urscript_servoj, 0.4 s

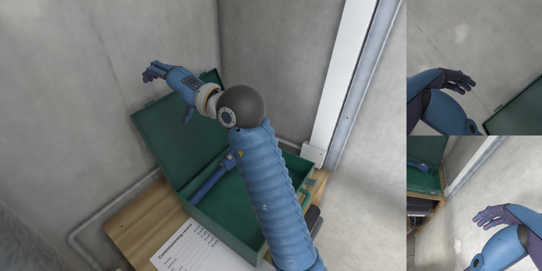R joints 157 16 -90 73 116 -105 61, 437 48 528, 0 0 -100, 100 0 0, 116, tips 15 -27 139, 23 111 142, 6 111 142, -11 111 137. L joints 92 18 8 61 -31 -62 7, 913 702 394, 55 56 -62, -43 -44 -78, 116, tips 15 27 139, 23 -111 142, 6 -111 142, -11 -111 137. Torso joints 429. Camera 412 611 656, 79 3 -62, -5 -99 -11
servoj([2.7463, 0.2752, -1.5778, 1.2720, 2.0204, -1.8368, 1.0568]) # right
rq_move(0) # right
set_thumb([0.015, -0.027, 0.139]) # right
set_index([0.023, 0.111, 0.142]) # right
set_middle([0.006, 0.111, 0.142]) # right
set_ring([-0.011, 0.111, 0.137]) # right
servoj([1.5970, 0.3142, 0.1347, 1.0579, -0.5450, -1.0901, 0.1292]) # left
rq_move(0) # left
set_thumb([0.015, 0.027, 0.139]) # left
set_index([0.023, -0.111, 0.142]) # left
set_middle([0.006, -0.111, 0.142]) # left
set_ring([-0.011, -0.111, 0.137]) # left
set_torso([0.429])

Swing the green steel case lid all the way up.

servoj([2.7460, 0.2737, -1.5780, 1.2709, 2.0200, -1.8366, 1.0569]) # right
servoj([1.5887, 0.2788, 0.1224, 1.1974, -0.5520, -1.2107, 0.0815]) # left
